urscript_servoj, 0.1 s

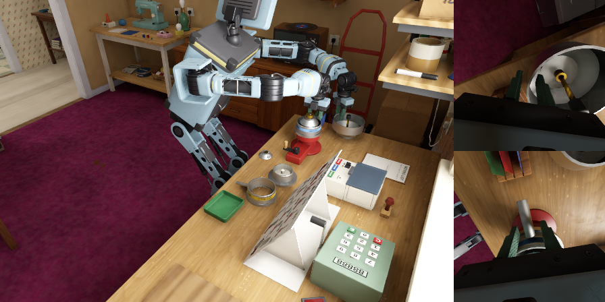R joints 123 3 -103 72 98 -80 -14, 541 31 878, 0 -1 -100, 99 -13 0, 40. L joints 116 26 -101 63 94 -78 84, 637 209 829, 0 0 -100, 73 -69 0, 26. Torso joints 384. Base. Camera 790 -1383 1687, -38 72 -58, 90 44 -3
servoj([2.1536, 0.0483, -1.7900, 1.2626, 1.7156, -1.3979, -0.2455]) # right
rq_move(161) # right
servoj([2.0311, 0.4472, -1.7634, 1.1078, 1.6350, -1.3674, 1.4712]) # left
rq_move(195) # left
set_torso([0.384])
set_base([0.000, 0.000, 0.0000])

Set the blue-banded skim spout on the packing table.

rq_move(235) # right
